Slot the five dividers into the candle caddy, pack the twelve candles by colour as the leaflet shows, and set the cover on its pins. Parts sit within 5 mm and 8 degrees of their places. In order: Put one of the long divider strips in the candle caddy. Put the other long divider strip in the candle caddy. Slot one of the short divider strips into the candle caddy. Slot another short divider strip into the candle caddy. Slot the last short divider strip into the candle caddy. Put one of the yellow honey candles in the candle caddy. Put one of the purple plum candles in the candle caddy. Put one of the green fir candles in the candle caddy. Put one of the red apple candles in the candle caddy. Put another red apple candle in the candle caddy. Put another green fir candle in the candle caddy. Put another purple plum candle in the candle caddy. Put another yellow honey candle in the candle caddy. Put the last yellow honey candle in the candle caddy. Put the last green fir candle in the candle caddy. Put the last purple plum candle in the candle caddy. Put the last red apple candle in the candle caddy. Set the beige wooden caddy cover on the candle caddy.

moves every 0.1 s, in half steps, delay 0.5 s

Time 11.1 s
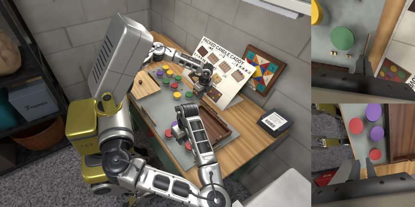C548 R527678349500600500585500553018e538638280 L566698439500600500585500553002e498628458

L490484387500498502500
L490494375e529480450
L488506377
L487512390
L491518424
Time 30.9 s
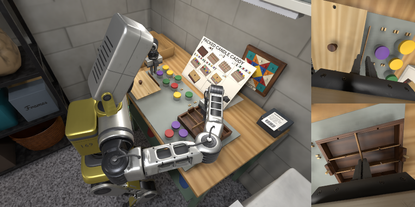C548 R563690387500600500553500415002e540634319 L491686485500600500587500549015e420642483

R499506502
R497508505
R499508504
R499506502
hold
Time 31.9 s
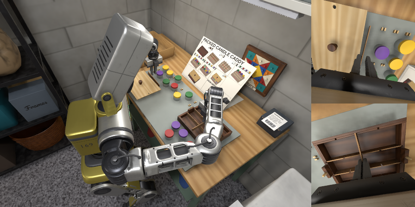C548 R563692387500600500553500415002e540635319 L491686485500600500587500549015e420642483

R500516500 L500534500
R500512500 L500524500
R500508500 L500512500
R500504500500500500514 L500506500500500500486
R500504500500500500512
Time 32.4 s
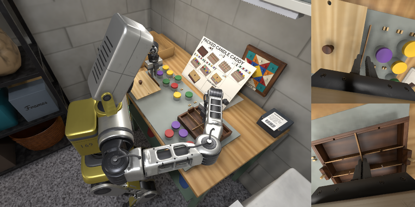C548 R563694387500600500553500415002e541636318 L492693485500600500587500549015e420642483

L500500500
hold
R500498500 L500496500
R502484500 L500484500
R501468498 L500466500
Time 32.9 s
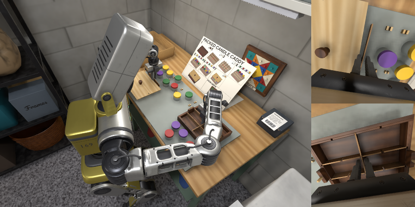C548 R563697387500600500554500416016e541637319 L492697485500600500587500549002e420642483

R499448496 L503442495500504500500
R499438486500500500496 L509426487500508500500
R499454453 L524432465500516500500
R497476414 L543452440498524500500
R496492386 L559474415500534502500
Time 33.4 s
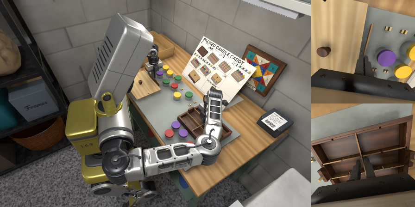C548 R563695387500600500554500416014e540637319 L492695485500600500587500549002e420642483

R494498376 L570490400500544500500e584448508
R494506378 L572500393500550500500e595440501
R495512390 L574500393500554500500e603442493
R495520423 L576500392498558499500e611446481
R498522459 L576502392498562499500
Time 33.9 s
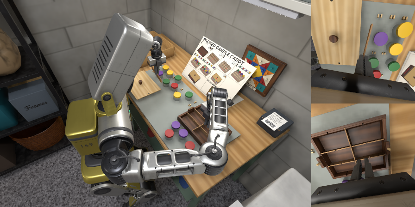C548 R563684374500600500554500416010e542631308 L499680476500600500593500536002e426638485

R500516484 L576502392498564499500
L576500392498562499500
L576500392500560498500e612474437
L576500392500560498500
L576500392500556500500
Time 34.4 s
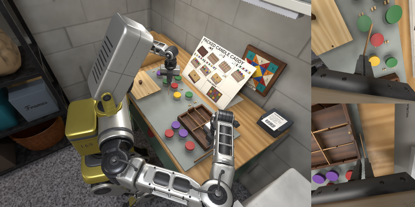C548 R561687347500600500554500416010e538632280 L518679448500600500599500488002e452623484

L576504392498550500500
L572512400498542499500
L563522414500534498500
L544528444500522498500
L523528469500512498500
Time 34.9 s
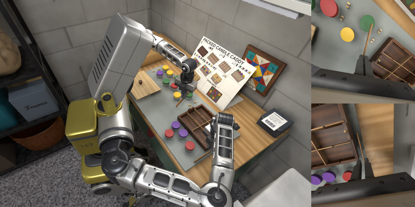C548 R561688346500600500554500416010e537633278 L538679419500600501577501437002e483615469

L510516491
L506504499500502498500
L502500501
hold
L500502502
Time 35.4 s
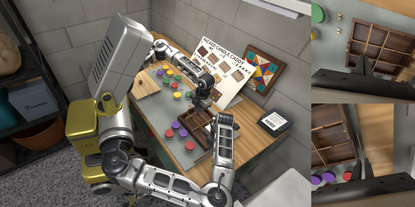C548 R561688346500600500553500416010e537633278 L553684397499600500554501416002e503619449

L500510500e500496498
L500516498
L501516498
L502512500
L499508502
L495504505
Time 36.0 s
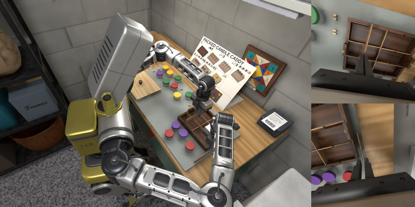C548 R561688346500600500554500416010e537633278 L553685397500600500553500415002e504620448

L494504508
L496506507
L499504502
L501506498
L503508495
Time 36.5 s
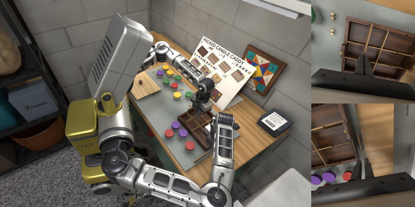C548 R561688346500600500553500416010e537633278 L554688396500600500553500415002e504620447

L503510497
hold
hold
L500500498
hold
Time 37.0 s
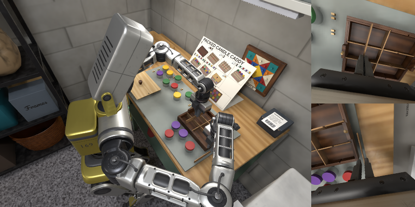C548 R561688346500600500554500416010e537633278 L553689397500600500553500415002e504621448

R500502500
R502514500500502500500 L500502500
R503526497 L500506500
R503528497 L500508500
R502522500 L500508500
R500514500 L500508500
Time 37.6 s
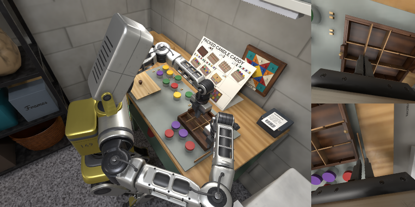C548 R561688346500600500554500416010e537633278 L553691396500600500553500415002e504622447

R500508500 L500508500
R499504502 L500506500
R497504505 L500508500
R499506502 L500510500
R500506500 L500506502
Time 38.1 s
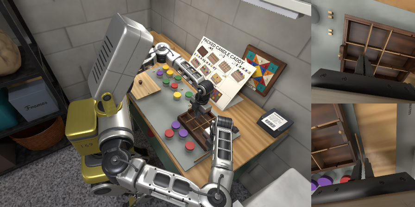C548 R562694346500600500553500415010e538636278 L553692396500600500553500415002e504622447

R500512500 L500504500
R500516500 L500504500
R500518500 L500504500
R500514500 L500504500
R500508500 L500504500
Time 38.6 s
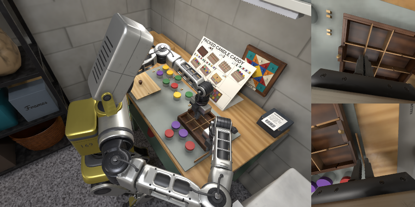C548 R562695346500600500553500415010e538637278 L553694396500600500553500415002e505623447

R500504500500500500490 L500504500500500500514
L500504500500500500512
hold
hold
R500498500 L500496500
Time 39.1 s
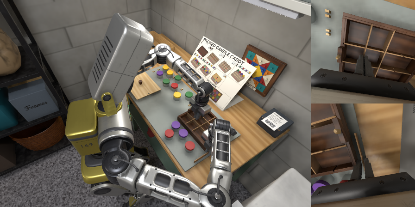C548 R562699346500600500553500415010e538638279 L553695397500600500553500415002e505624447

R500486500 L500484500
R500466500 L500468500
R500438500 L499450502
R501420504 L494440510500498500540
R504426517 L482450535500498500540
R510446539 L464472564500498500531
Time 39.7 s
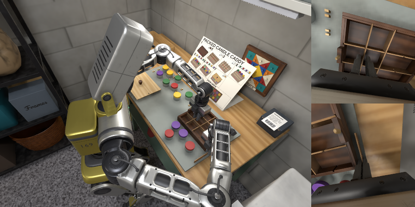C548 R562699346500600500553500415002e538638279 L553695397500600500553500415014e505624447

R522472573 L451490593500496500500e438490575
R531494601 L444498607500494500500e425494580
R531514608 L439500612500492502500
R528528596 L439502612500492502500
R520536565501498498500 L443508603500494502500
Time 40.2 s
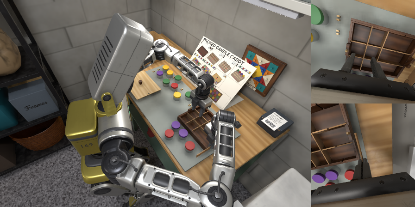C548 R562683348500600500553500415002e538632280 L552683400500600500554500416054e501618451

R510534533 L452516588500496500500
R505522511 L467522560500496502500
L482522533
L493514512
hold
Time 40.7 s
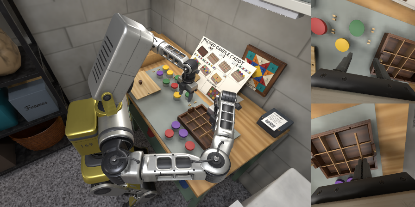C548 R569682371499600500553500415002e542631305 L537682427500600500559500419062e481618472

hold
hold
R500508500
R500516502
R500518502
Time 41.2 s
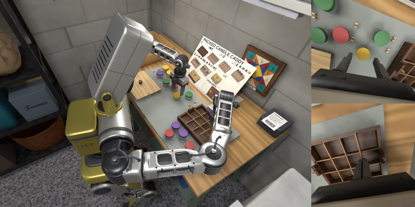C548 R570687376500600500554500416002e542633309 L529686441500600500561500420062e468623479

R500512500
R501506498
R503506495
R504506493
R504506491
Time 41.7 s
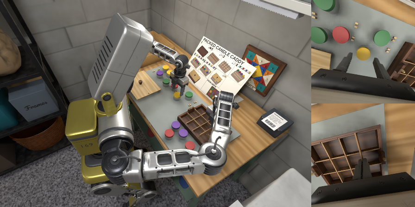C548 R570689376500600500554500416002e542634309 L529686441500600500561500421062e469623479

R501506496
R499504502
R499508502
R499510502
R499508502
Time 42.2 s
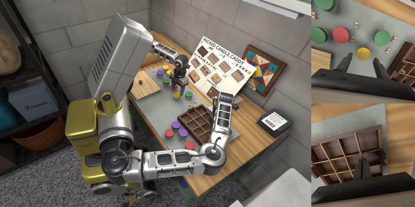C548 R571690375500600500554500416002e542635309 L529686441500600500561500421062e469623479

hold
hold
hold
R498506500 L500512502
R500512500 L502524501
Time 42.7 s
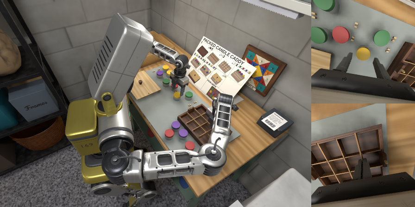C548 R570692375500600500553500415002e542636309 L529686441500600500561500420062e469623479

R500516500 L500530502e504504499
R500516500 L500530502
R500514498 L500524500
R500512500 L500518500
R500508500 L500510500
R500504500500500500514 L500504500500500498460
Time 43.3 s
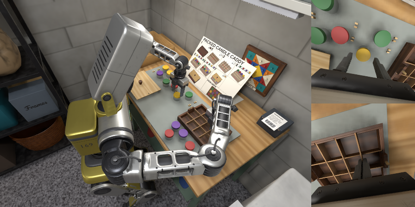C548 R570693375500600500554500416002e542636309 L529689441499600500561500421062e469624479

R500504500500500500512 L502502500500500498460
L500500500500500500460
L500500500500500500490
R502496500 L500498500500500500490
R500484498500496500500 L500486500500500500490
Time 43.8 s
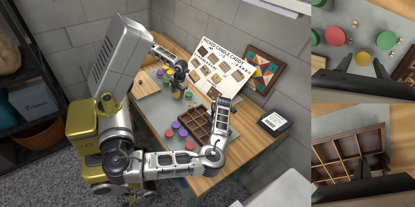C548 R570696375500600500553500416002e542638309 L529694441499600500561500420062e470625479

R499468496500490500500 L502470500
R491446488500480500500 L501444496
R483430480500470500540 L501426487
R471426466500460500540 L507426463
R459436450500452500538 L516442438e538462472
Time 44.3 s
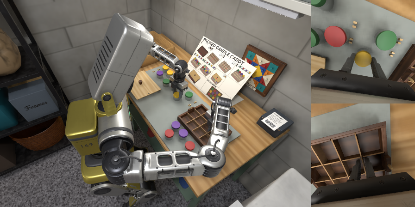C548 R570697375500600500554500416014e542638309 L529695441500600500561500421046e470625479

R446456431500444500500 L520464415e554464462
R434474417499440502500 L522482400e566470451
R430492416499446502500 L526494388
R436504423499454502500 L527500386
R453512444500470502500 L524506391
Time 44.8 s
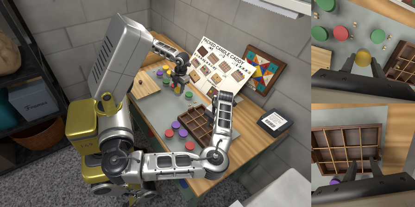C548 R567682371500600500571500429052e542631303 L530680438500600500561499421046e470620478

R471516468500484502500 L521512404
R489512488 L515518436
R497506497 L508520467
R498500500498500500500 L503514487
R498500500
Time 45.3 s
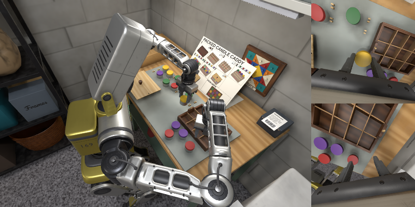C548 R551676351500600500596500471060e538629281 L536675411500600500561501421046e488613464

hold
hold
L499516502e500500500
L498534500
L498548500
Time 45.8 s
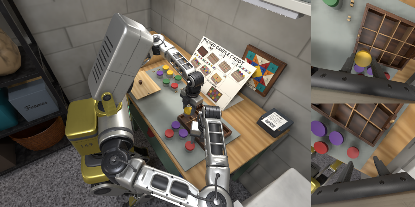C548 R547678347500600500598500478060e536631276 L540679396500600500561500421046e498614454

L498552500
L500542500
L500528500
L500512500
L500506500500500500514
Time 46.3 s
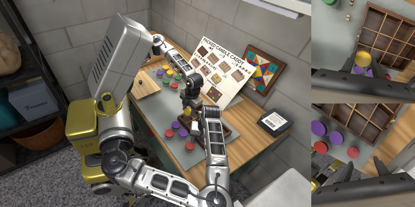C548 R547678347500600500598500478060e536631276 L540683396500600500561500421046e498615454

L500502500500500500508
hold
hold
hold
hold
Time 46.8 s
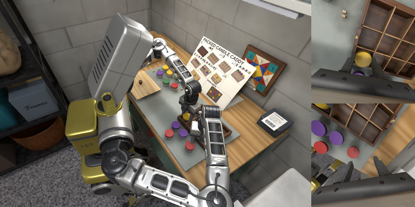C548 R547678347500600500598500478060e536631276 L539692396500600500561500420046e500619454

L500496500
L500484500
L500468500
R497494505 L499450504
R493488512 L496442516500500500504
R484488527 L483456549500496500500e462476536
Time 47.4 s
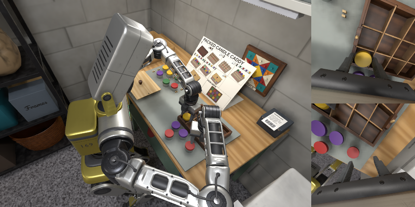C548 R547678347500600500598500478060e536631276 L539692396500600500561500420054e500620454

R475492541 L471478583500494500500
R465498556 L461494609500492500500
R460506563e514490558 L458498620500488500500
R460516563 L459500624500486502500
R464524561 L459500624500486502500
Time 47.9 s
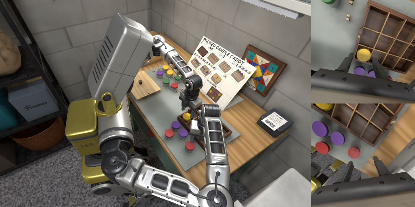C548 R546677348500600500598500478060e537630277 L539683397500600500561500420058e497616455

R469534549 L457502626502486501500e401524551
R478538534 L457500626502486500500e401526541
R488534517 L459500624500486500500e405530532
R496526507 L458504622500488502500e415532523
R499514502 L460514613502490501500
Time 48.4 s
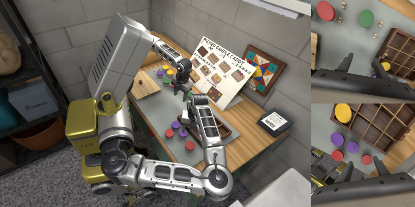C548 R537677362500600500598500478060e540628291 L530680425500600499568499426058e476617474

L467524601502492500500
L478530567502494500500
L488528536
L497516513
L501506504
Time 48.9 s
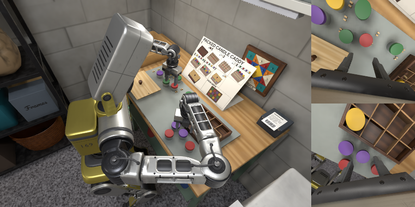C548 R532686370500600499598500478060e542632299 L518680458500600499576499435058e451625484

hold
hold
R500518500
R502536501
R500538500
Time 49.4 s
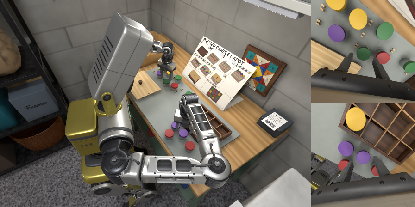C548 R532687370500600500598500478060e542632299 L513686474500600500579500439058e441631486

R500528500
R500518500
hold
R500502500
R500500500500500500460
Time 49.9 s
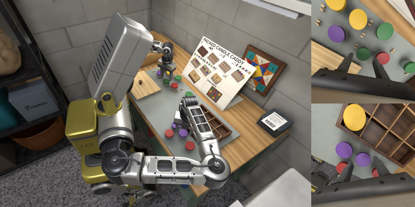C548 R532691371500600500598500478060e542634299 L513687474500600500579500439058e441630486

R500500500500500500460
R500500500500500500460
R500500500500500500490
R500498500500500500490
R500486500500500500490
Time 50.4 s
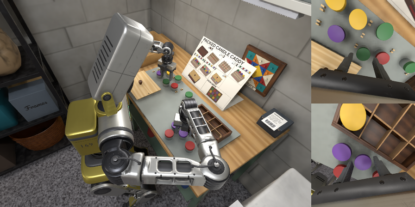C548 R532694371500600500598500478055e542636299 L513686474500600500579500439058e441630486

R500470502
R503448503
R511430510
R527428524
R541442539
R552470551
R557494554
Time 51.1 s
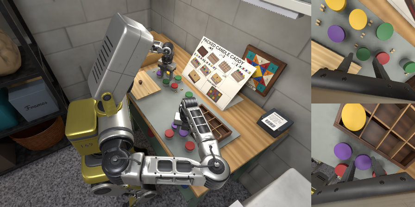C548 R532692371500600500598500478046e542635299 L513686474500600500579500439058e442630486

R543512541
R524518523
R511512510
hold
hold
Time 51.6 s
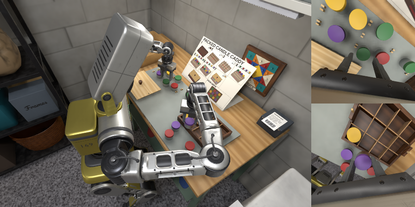C548 R540677378499600500598501478046e541628307 L513686474500600500579500439058e442630486

hold
R502518500 L500512500
R502536500 L500522500
R500548500 L500530500
R500550500 L502528500
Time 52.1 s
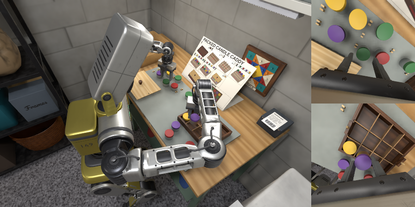C548 R547679384500600500598500478046e541629313 L513686474500600500579500439058e441630486

R500542500 L500524500
R500528500 L500518500
R500514500 L500510500
R500504500500500500515 L500504500500500500460
R500500500500500500508 L500502500500500500460
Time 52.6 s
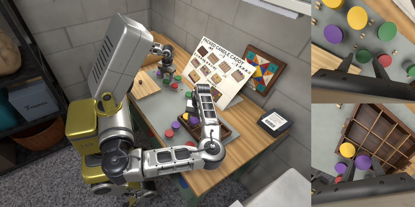C548 R547687385500600500598500478046e541632313 L513691474500600500579500439058e442631486

L500500500498500500460
L500500500500500500490
R500498500 L500498500500500500490
R500486500 L500486500500500500490
R500468500 L502466500
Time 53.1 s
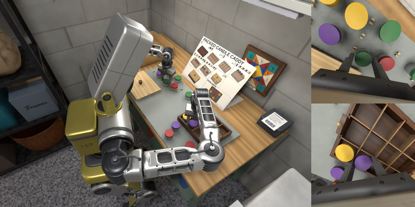C548 R547692384500600500598500478059e541636313 L513694474500600500579500439047e442632486

R501444496 L503438495500498500500
R501430485500500500508 L505420488
R503438456 L516426463500496502500e526470496
R506458426 L529444433500492502500e548462492
R510478399 L541468407500490500500e563458487
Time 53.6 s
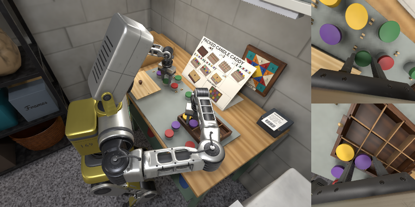C548 R547690385500600500598500478054e541635313 L513693474500600500579500439046e442632486

R512492382 L545488392500488500500
R512500373 L550498385500486500500
R512502373e468500380 L553500380498484499500
R510502374e459504386 L552500378498482499500
R510500374e450510391 L552498378500480500500
